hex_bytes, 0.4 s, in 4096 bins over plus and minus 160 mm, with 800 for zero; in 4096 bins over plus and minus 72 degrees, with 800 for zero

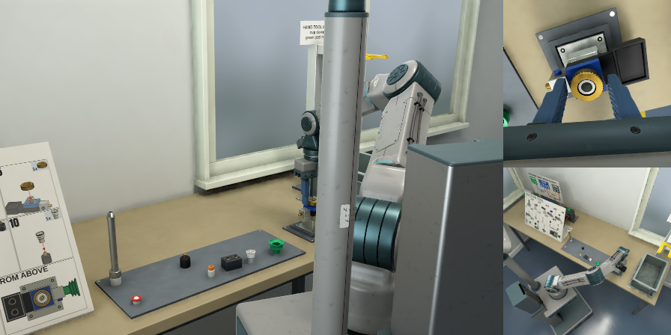R 180 518 1409, 0 100 0, 89 0 45, 45. Base. Camera 610, 0 29 96, 100 -1 0

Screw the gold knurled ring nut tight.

8017FA8017FF7FF7F8FFB800800800
